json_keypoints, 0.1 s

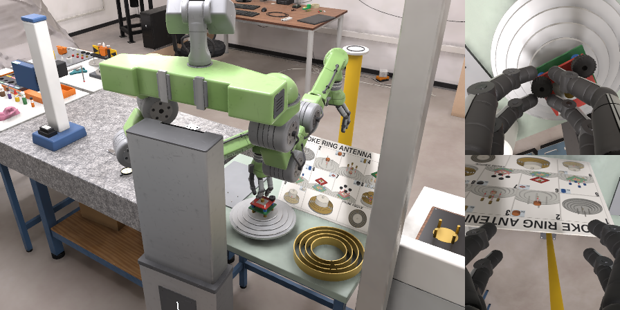R 590 -215 344, 0 0 -100, 0 100 0, 100, tips 18 -58 146, 18 58 147, -18 58 147, -18 -58 147. L 349 -39 126, 0 0 -100, -61 -79 0, 11, tips 19 13 147, 18 -14 146, -18 -13 146, -18 13 147. Base. Camera -971 -641 1139, 76 41 -50, 47 -88 -2
{"right": {"points": [589.9, -214.5, 464.4, 589.7, -274.5, 344.4, 589.7, -154.6, 344.4], "thumb": [18.4, -58.1, 146.4], "index": [18.4, 57.9, 146.9], "middle": [-18.4, 57.9, 146.9], "ring": [-18.4, -57.9, 146.9]}, "left": {"points": [349.2, -39.1, 246.1, 339.9, -51.0, 126.1, 358.7, -26.4, 126.2], "thumb": [18.7, 13.3, 146.6], "index": [18.4, -13.6, 146.2], "middle": [-18.4, -12.9, 146.3], "ring": [-18.4, 13.2, 146.8]}, "base": [0.0, 0.0, 0.000]}

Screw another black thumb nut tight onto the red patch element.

{"right": {"points": [589.7, -214.1, 464.4, 589.6, -274.4, 344.5, 589.7, -154.0, 344.4], "thumb": [18.4, -58.3, 147.1], "index": [18.4, 58.2, 146.9], "middle": [-18.4, 58.2, 146.9], "ring": [-18.4, -57.5, 146.9]}, "left": {"points": [350.0, -38.6, 245.6, 346.0, -53.5, 125.6, 353.3, -23.2, 125.6], "thumb": [18.4, 13.1, 146.8], "index": [18.4, -13.7, 146.2], "middle": [-18.4, -13.0, 146.7], "ring": [-18.4, 12.6, 146.9]}}
